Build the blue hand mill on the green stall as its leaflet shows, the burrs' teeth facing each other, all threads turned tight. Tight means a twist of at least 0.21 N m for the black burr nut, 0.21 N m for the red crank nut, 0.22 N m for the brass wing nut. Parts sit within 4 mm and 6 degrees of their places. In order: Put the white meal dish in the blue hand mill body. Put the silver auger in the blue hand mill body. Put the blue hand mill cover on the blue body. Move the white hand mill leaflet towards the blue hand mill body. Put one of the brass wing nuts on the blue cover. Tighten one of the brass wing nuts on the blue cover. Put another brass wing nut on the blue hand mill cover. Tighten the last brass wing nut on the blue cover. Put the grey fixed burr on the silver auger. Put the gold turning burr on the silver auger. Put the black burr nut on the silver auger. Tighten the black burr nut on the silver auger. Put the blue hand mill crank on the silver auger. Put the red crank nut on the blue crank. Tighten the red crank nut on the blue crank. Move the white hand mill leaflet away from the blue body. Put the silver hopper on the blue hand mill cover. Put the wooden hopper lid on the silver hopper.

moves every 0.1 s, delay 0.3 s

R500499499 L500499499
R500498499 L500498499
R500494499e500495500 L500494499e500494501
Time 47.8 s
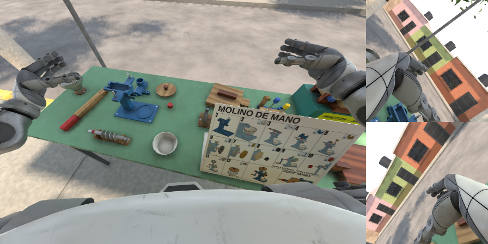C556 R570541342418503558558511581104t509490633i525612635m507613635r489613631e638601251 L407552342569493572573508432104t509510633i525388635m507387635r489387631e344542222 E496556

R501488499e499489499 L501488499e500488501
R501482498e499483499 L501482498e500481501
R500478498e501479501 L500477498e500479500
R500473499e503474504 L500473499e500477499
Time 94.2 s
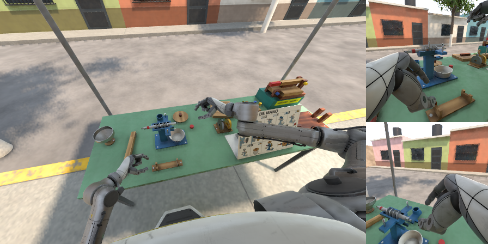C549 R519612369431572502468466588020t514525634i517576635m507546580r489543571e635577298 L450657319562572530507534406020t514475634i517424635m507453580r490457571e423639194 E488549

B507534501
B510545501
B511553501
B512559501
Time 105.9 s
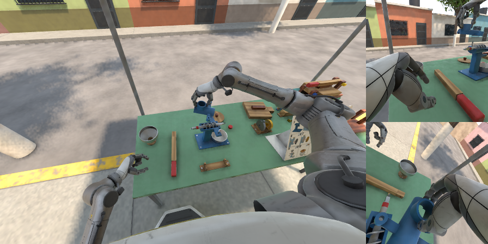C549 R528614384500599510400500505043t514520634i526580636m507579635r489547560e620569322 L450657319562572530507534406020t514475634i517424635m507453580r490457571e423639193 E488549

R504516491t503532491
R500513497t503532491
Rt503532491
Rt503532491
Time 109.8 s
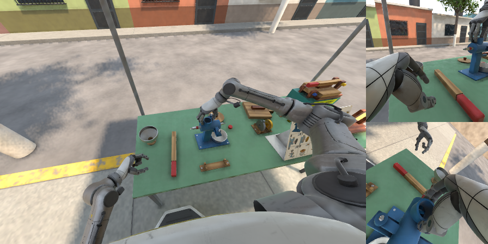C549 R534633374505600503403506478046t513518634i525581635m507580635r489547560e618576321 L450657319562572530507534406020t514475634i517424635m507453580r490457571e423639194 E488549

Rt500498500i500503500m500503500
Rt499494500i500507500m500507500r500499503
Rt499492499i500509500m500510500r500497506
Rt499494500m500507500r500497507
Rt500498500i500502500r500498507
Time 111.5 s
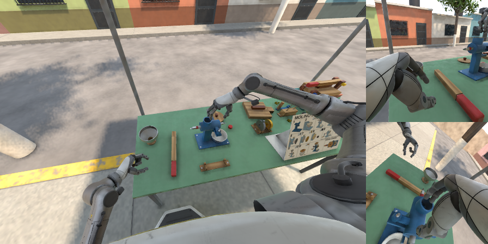C549 R551621371492600498401492508064t512511634i525591636m507591635r489543571e634565306 L450657319562572530507534406020t514475634i517424635m507453580r490457571e422639194 E488549

R536495506496528513500
R538495507497529513500
R540495508497529513500e512478472
R542495508496528513500e510477476
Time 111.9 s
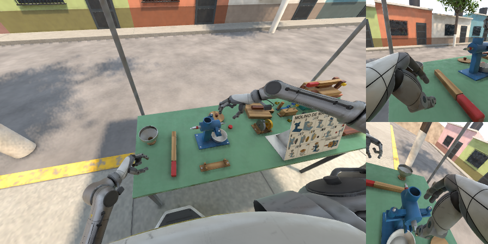C549 R565619375472596499416476549064t512511634i525591636m507591635r489543571e643558291 L450657319562572530507534406020t514475634i517424635m507453580r490457571e422639194 E488549

R546494509496528513500
R550494509496528512500
R553493510497525511500
R553493510497522510500
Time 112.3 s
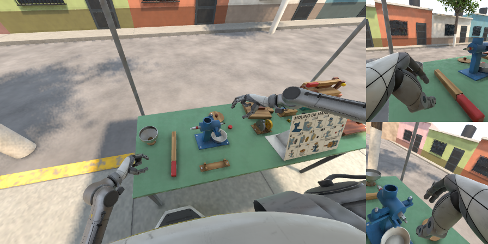C549 R585616380454588511454466582064t512511634i525591636m507591635r489543571e648549280 L450657319562572530507534406020t514475634i517424635m507453580r490457571e422639194 E488549

R552493510498517507500
R548493510498512505500
R537494508499507503500e501509496
R525496505e499506500
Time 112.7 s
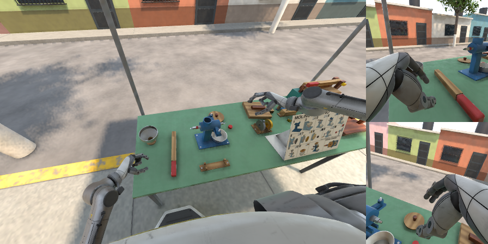C549 R604613385448583521483465592064t512511634i525591636m507591635r489543571e649547272 L449657320562572530507534406020t514475634i517424635m507453580r490457571e422639194 E488549

R512497502500501500500e501503501
Re500503500
hold
hold
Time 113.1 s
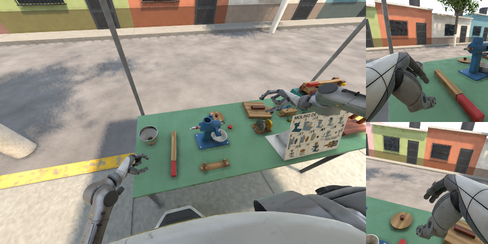C549 R616612388447581524490466593064t512511634i525591636m507591635r489543571e650550271 L449657320562572530507534406020t514475634i517424635m507453580r490457571e422639194 E488549

hold
B503494500
B509482500
B516469500
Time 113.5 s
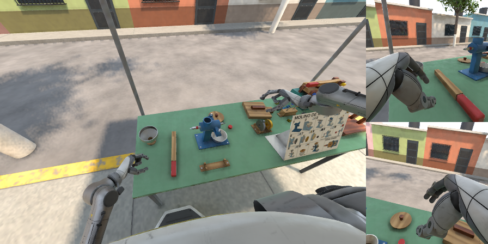C549 R616612388447581524490466593064t512511634i525591636m507591635r489543571e650550271 L449657320562572530507534406020t514475634i517424635m507453580r490457571e422639194 E488549

B522459499
B526451499
B529446499
R500499499 B529445499
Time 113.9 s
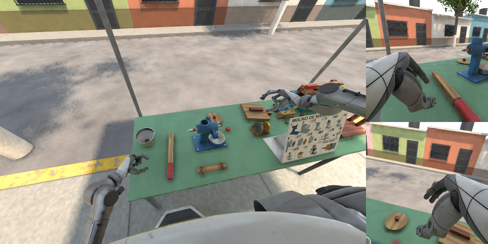C549 R617612388447582524490466593064t512511634i525591636m507591635r489543571e651551272 L450657320562572530507534406020t514475634i517424635m507453580r490457571e423639195 E488549

B528447499
B525452500
B521460500
B516470499
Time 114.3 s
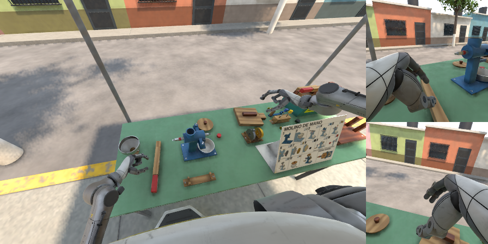C549 R616613387447581524490466593064t512511634i525591636m507591635r489543571e649550270 L449657319562573530507534406020t514475634i517424635m507453580r490457571e422639193 E488549

B509483499
hold
hold
hold
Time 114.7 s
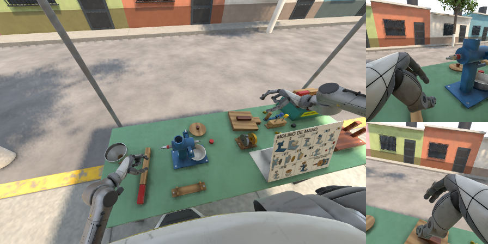C549 R615613387447581524490466594064t512511634i525591636m507591635r489543571e648550269 L448657319562573530507533406020t514475634i517424635m507453580r490457571e420638192 E488549

hold
hold
hold
hold
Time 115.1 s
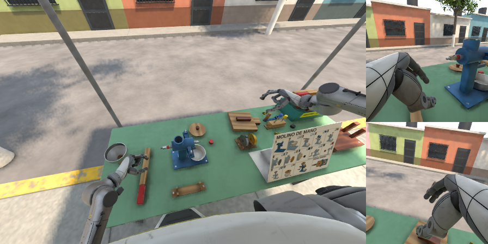C549 R617612388447582524490466593064t512511634i525591636m507591635r489543571e651550272 L450657320562572530507534406020t514475634i517424635m507453580r490457571e423639194 E488549

hold
hold
hold
R509498493496499498500t500501500i500499500m500499500
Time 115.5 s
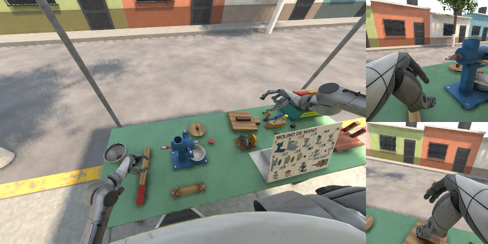C549 R616612388447581524490466593064t512511634i525591636m507591635r489543571e650550271 L449657320562572530507534406020t514475634i517424635m507453580r490457571e422639194 E488549

R520496486490499496500t501505500i500495500m500495500
R531491478485498494500t501508500i500492500m500492500
R538487472481497492500t502510500i500490500m500490500
R542485470479497491500t500502500i500497500m500497500
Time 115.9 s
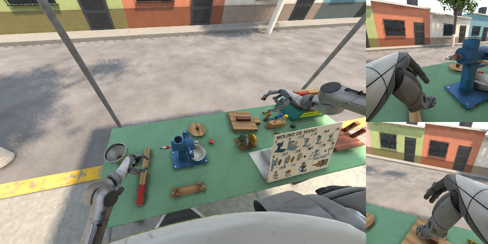C549 R622612384450585516488475596058t513514634i525588636m507588635r489543571e650546271 L449657319562572530507534406020t514475634i517424635m507453580r490457571e422639194 E488549

R543486470478497491500t500508499i500496499m500496499r500500499
R545490469478497491500t500499500i500498500m500499500r500500501
R545495468478496491500t500503500i500495500m500495500
R543505469478496491500t500502500i500499500m500499500r500500501
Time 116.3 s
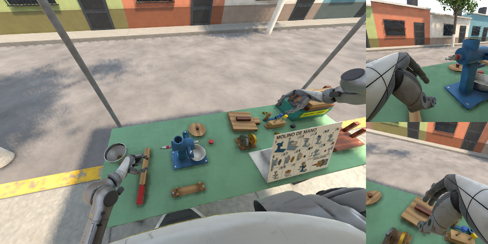C549 R641607371460591488482506598043t514522634i525580635m507581635r489543571e648532273 L449657320562572530507534406020t514475634i517424635m507453580r490457571e422639194 E488549

R538513472480497491500t501516497i499493499m500493498r500500498
R528515479484498493500t500500501i500499500m500499500r500500499
R518513485489498495500t500499500
R508507492t499494501r500500501
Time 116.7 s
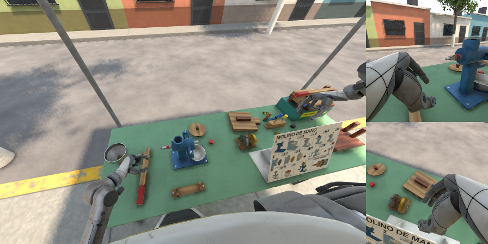C549 R658610358472587460481535592030t515530633i525575635m506576634r489543571e647537276 L449657320562573530507534406020t514475634i517424635m507453580r490457571e422639194 E488549

Rt500499500
hold
hold
R502505497
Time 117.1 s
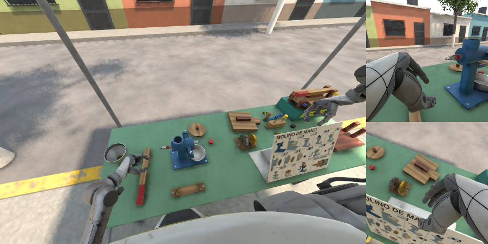C549 R662613355475585454481542589036t514525634i525576635m507577635r489543571e647542278 L449657319562572530507534406020t514475634i517424635m507453580r490457571e422639194 E488549

R505512496
R505515494
R503514492
R502513491
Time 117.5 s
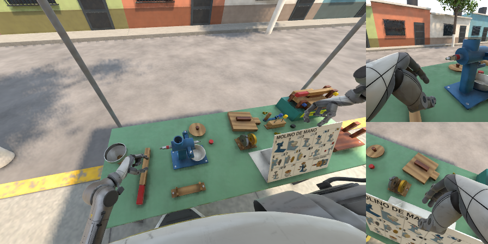C549 R664616355475585454481542589036t514525634i525576635m507577635r489543571e648544278 L449657320562572530507534406020t514475634i517424635m507453580r490457571e422639194 E488549

R501512491
R500511491
R500510492
R500506495
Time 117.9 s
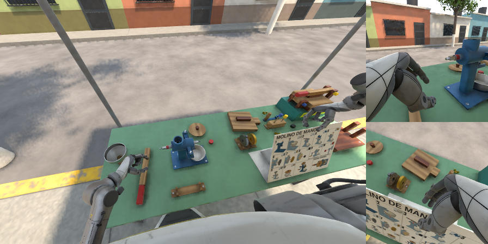C549 R665622352475585454481542589036t514525634i525576635m507577635r489543571e648546277 L449657320562572530507534406020t514475634i517424635m507453580r490457571e422639194 E488549

R500501498500500500500
R499498498
hold
hold
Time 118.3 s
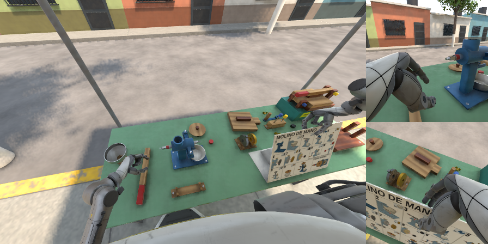C549 R665625350475585454481542589036t514525634i525576635m507577635r489543571e648547276 L449657320562572530507534406020t514475634i517424635m507453580r490457571e422639194 E488549

Rt500501500i500499500m500499500
Rt501504500i500496500m500495500
hold
Rt501504500i500496500m500495500
Rt501503500i500496500m500495500
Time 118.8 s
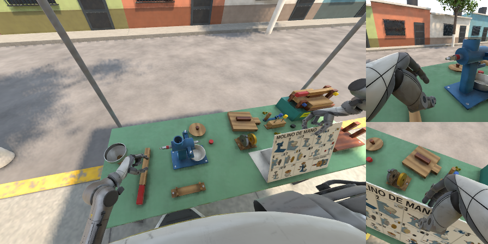C549 R665625350475585454481542589033t515526634i525575635m507575635r489543571e648547276 L449657320562572530507534406020t514475634i517424635m507453580r490457571e422639194 E488549

Rt500503500i500496500m500495500
Rt500503500i500495500m500495500
Rt500503500i500495500m500495500
Rt501503500i500495500m500495500
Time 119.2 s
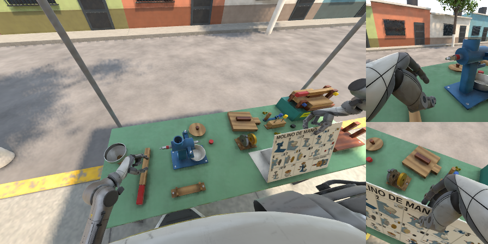C549 R665625350475585454481542589022t515531634i525570635m507569635r489543571e648547276 L449657320562572530507534406020t514475634i517424635m507453580r490457571e422639194 E488549

Rt501503500i500495500m500495500
Rt501504500i500495500m500495500
Ri500495500m500495500
Rt501504500i500495500m500495500
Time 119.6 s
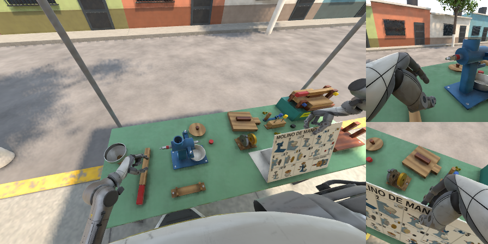C549 R665625350475585454481542589012t516535634i525563635m506562635r489543571e648547276 L449657320562572530507534406020t514475634i517424635m507453580r490457571e422639194 E488549

Rt501504500i500495500m500495500
Ri500495500m500499500
Rt501504501
Rt500505498i499496498m500496498
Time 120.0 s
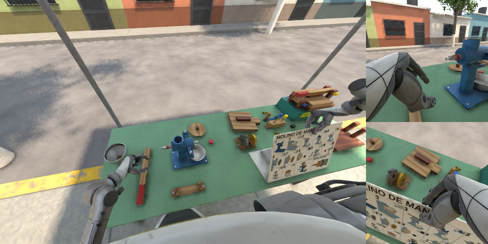C549 R665625350475585454481542589002t517539634i526558636m507557636r489543571e648547276 L449657320562572530507534406020t514475634i517424635m507453580r490457571e422639194 E488549

Rt502517493i497491495m499490495r500500498
Rt503528487i496485493m499485492r500500497
Rt504531485i496484493m499485492r500500497
R499498499t503530486i496484493m500485492r500500497
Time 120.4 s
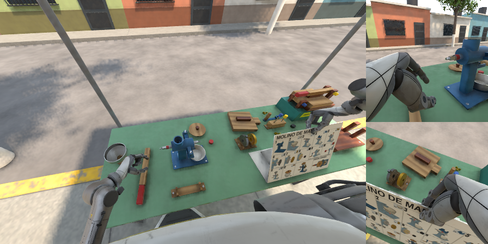C549 R665625350475585454481542589000t517541634i525556635m507555635r489543571e648547276 L449657320562572530507534406020t514475634i517424635m507453580r490457571e422639194 E488549

Rt503530485r500500497
Rt503530485r500500497
Rt503530485r500500497e501508499
Rt503530485r500501497e501520496 Le501500501
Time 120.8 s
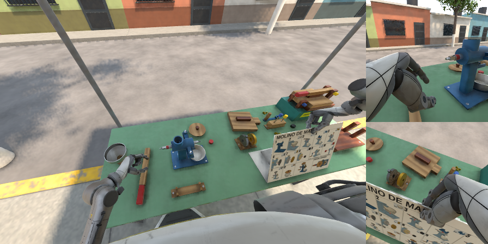C549 R665625350475585454481542589000t517542633i523555635m508555635r489543566e648547276 L449657319562572530507534406020t514475634i517424635m507453580r490457571e422639194 E488549

Rt502529486r500501497e501530493
Rt502529486m497485491e500533495
Rt502529486r500501498e498533497
Rt502529486e496535500
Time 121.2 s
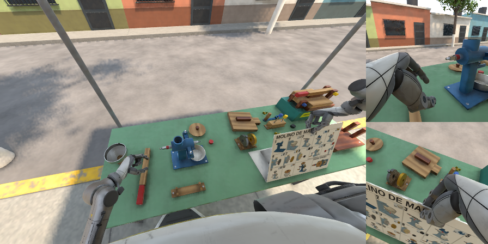C549 R665625350475585454481542589000t517542633i523555635m508555635r489544562e649554274 L449657319562572530507534406020t514475634i517424635m507453580r490457571e422639194 E488549

Rt502529486r500501499e494535503
Rt502529486r499502499e491537507
Rt502529486e489536510
R500495492502500500500t502529486e493527499
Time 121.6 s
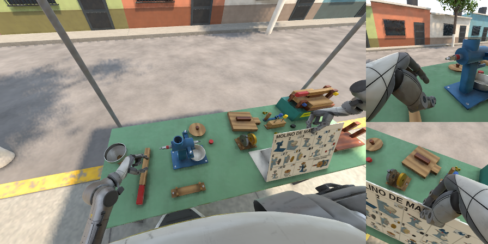C549 R665625350475585454481542589000t517542633i523555635m506555635r489545561e647568272 L449657320562572530507534406020t514475634i517424635m507453580r490457571e422639194 E488549

R502490481507499501500t501529486
R505485470511499503500t501529486
R506483463513500504500t501529486
R507481461514500503500t501529486
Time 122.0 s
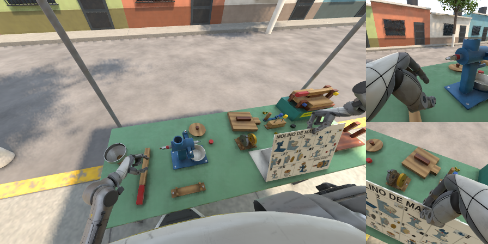C549 R666623345474588461480535592000t517542633i523555635m506555635r488547560e645579268 L449657319562572530507534406020t514475634i517424635m507453580r490457571e422639193 E488549

R507480463514500503500t501529486
R505474473510500503500t500529486
R502466486504499502500t500529486
R491463495501499501500t500529486m499486492
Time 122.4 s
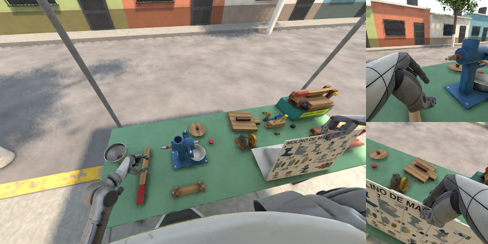C549 R669615331470593480480514597000t517542633i523556635m506554635r488547560e645584249 L449657320562572530507534406020t514475634i517424635m507453580r490457571e422639194 E488549

R477466497t500529486
R464471495t500529486m499487492
R456476493t499529486
R452480492t499529486
